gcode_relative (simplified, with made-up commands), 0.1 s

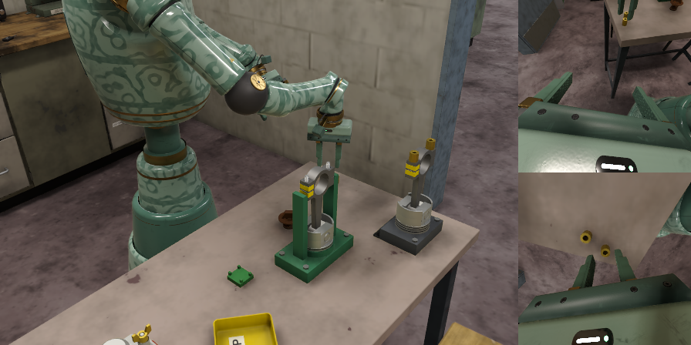R 457 -121 840, 0 0 -100, -97 26 0, 36. L 346 169 875, 47 -67 -57, -87 -44 -20, 110. Base. Camera 256 -1341 1555, 1 86 -52, 100 -3 -4

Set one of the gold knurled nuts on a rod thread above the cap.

T1 G91 G1 X-0.1 Y0.3 Z-4.6
